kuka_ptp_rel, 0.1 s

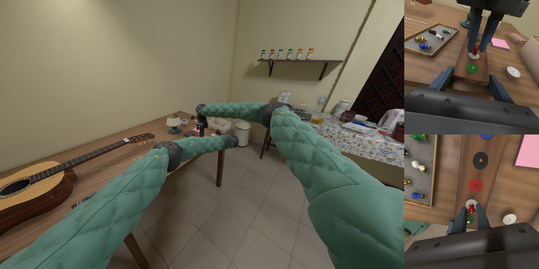R joints 95 26 -111 57 -76 76 151, 1030 -256 47, 0 0 -100, 84 -54 0, 21. L joints 83 -22 -114 40 37 -88 -70, 971 -296 17, 75 51 -42, 56 -83 0, 80. Torso joints 558. Camera 153 -28 582, 84 -22 -50, -25 -97 0

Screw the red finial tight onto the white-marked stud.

R: PTP_REL {A1 -0.34, A2 0.06, A3 0.79, A4 -0.10, A5 -0.58, A6 0.43, A7 -11.70}
L: GRIP(73.8)
